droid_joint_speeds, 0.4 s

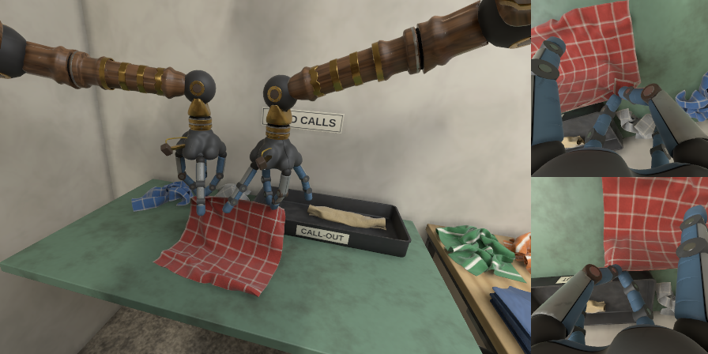R joints 31 85 -113 109 77 -69 40, 588 -65 163, 0 0 -100, 76 65 0, 0, tips 0 -8 179, 128 0 172, 1 11 181, -116 0 177. L joints 46 71 -104 112 67 -85 5, 587 143 162, 0 0 -100, -43 90 0, 0, tips 0 11 178, 116 0 177, 0 -8 178, -124 0 174. Torso joints 477. Base. Camera -42 -196 485, 90 22 -36, 26 -96 6

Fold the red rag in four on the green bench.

[-0.03, 0.00, -0.02, -0.12, 0.05, 0.04, -0.07, 1.00, 0.000, 0.000, 0.000, 0.000, 0.000, 0.000, 0.000, 0.000, 0.000, 0.000, 0.000, 0.000, -0.05, 0.00, 0.02, -0.12, 0.02, 0.03, -0.09, 1.00, 0.000, 0.000, 0.000, 0.000, 0.000, 0.000, 0.000, 0.000, 0.000, 0.000, 0.000, 0.000, 0.002, 0.000, 0.000, 0.000]
